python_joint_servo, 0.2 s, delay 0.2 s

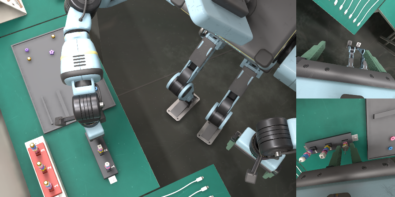R joints 133 22 -111 76 -75 77 -105, 604 -141 871, 0 0 -100, -42 -91 0, 25. L joints 7 133 40 114 128 -81 45, 426 284 1056, 0 0 -100, 0 -100 0, 110. Torso joints 350. Base. Camera 833 216 2099, -32 -22 -92, -64 76 4
right.servo_j([2.324, 0.392, -1.932, 1.330, -1.314, 1.352, -1.833])
right.gripper.move(0.025)
left.servo_j([0.123, 2.315, 0.694, 1.996, 2.238, -1.421, 0.785])
left.gripper.move(0.110)
torso.move(0.350)
base.move(0.000, 0.000, 0.000)

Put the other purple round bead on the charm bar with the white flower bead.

right.servo_j([2.375, 0.429, -1.906, 1.352, -1.290, 1.410, -1.847])
right.gripper.move(0.022)
left.servo_j([0.123, 2.317, 0.695, 1.997, 2.239, -1.421, 0.786])
